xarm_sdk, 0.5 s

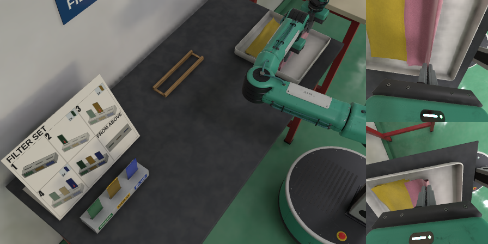R 514 -264 67, 1 -1 -100, -100 2 -1, 3. L 514 -45 66, 0 1 -100, -100 1 0, 3. Base. Camera 188 1120 1267, 33 -45 -83, -80 -59 0
right.set_servo_cartesian([513.6, -264.4, 66.5, -179.7, -0.4, -91.1])
right.set_gripper_position(22)
left.set_servo_cartesian([513.9, -44.9, 66.3, -179.9, 0.3, -90.8])
left.set_gripper_position(22)
base.move(0.0, 0.0, 0.0)

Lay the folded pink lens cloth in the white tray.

right.set_servo_cartesian([466.4, -263.3, 25.3, -179.8, -0.3, -91.1])
right.set_gripper_position(39)
left.set_servo_cartesian([466.9, -43.4, 25.7, -180.1, 0.3, -90.7])
left.set_gripper_position(38)
